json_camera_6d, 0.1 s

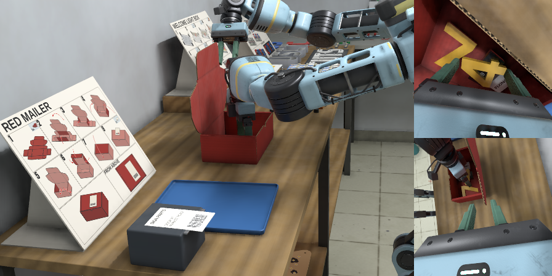R 64 -245 1729, -10 96 -27, -96 -2 29, 34. L 109 6 1582, 7 95 31, 13 30 -94, 101. Base. Camera 541, -6 -95 -31
{"right": {"position": [0.064, -0.245, 1.729], "rotation": [-0.272, -0.288, -0.918, -0.957, -0.020, 0.290], "gripper": 0.034}, "left": {"position": [0.109, 0.006, 1.582], "rotation": [0.989, -0.109, 0.105, 0.133, 0.300, -0.945], "gripper": 0.101}, "base": [0.000, 0.000, 0.000]}

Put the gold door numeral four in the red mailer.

{"right": {"position": [0.063, -0.245, 1.729], "rotation": [-0.272, -0.288, -0.918, -0.957, -0.019, 0.290], "gripper": 0.034}, "left": {"position": [0.108, -0.005, 1.577], "rotation": [0.988, -0.110, 0.104, 0.133, 0.305, -0.943], "gripper": 0.101}, "base": [0.000, 0.000, 0.000]}
